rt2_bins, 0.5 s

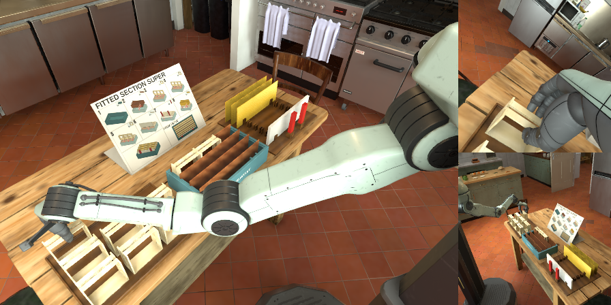R 396 726 124, 2 1 -100, 86 51 2, 28, tips 19 32 149, 30 79 150, 8 80 150, -13 49 73. Base. Camera -170 447 871, 68 -25 -69, -32 -95 2

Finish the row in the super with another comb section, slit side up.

0 128 128 154 128 128 128 224 128 128 128 128 128 128 128 128 128 128 129 126 128 128 128
